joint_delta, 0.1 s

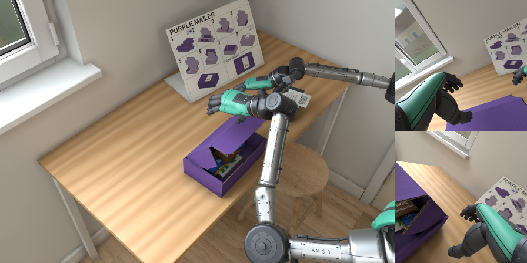R joints 86 24 -74 62 76 -44 10, 719 -39 113, 8 23 -97, 87 45 18, 80, tips 15 0 125, 21 95 126, 4 94 125, -12 95 122, -27 93 108. L joints 71 34 -43 107 22 -90 60, 640 151 258, 36 -7 -93, -90 -28 -33, 62, tips 15 -8 124, 21 -85 126, 4 -85 126, -12 -85 122, -28 -88 109. Torso joints 190. Base. Camera 122 747 1014, 50 -46 -73, -67 -74 0

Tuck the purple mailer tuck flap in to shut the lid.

R486448524414561517351500t500500500i500499500m500501500r500500500l499502499 L543440467440500475464501t500500500i500500500m500500500r500500500l500500500
